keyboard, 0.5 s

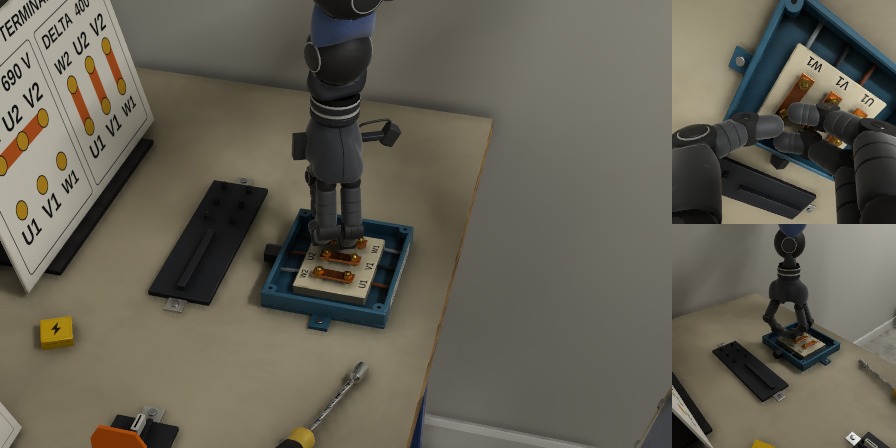R 4 883 1144, -4 100 -1, 23 0 -97, 0, tips 0 -12 159, 15 12 161, -15 1 156. Base. Camera 1718, 1 60 80, 100 -2 0

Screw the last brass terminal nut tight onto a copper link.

> d2 w7 e51
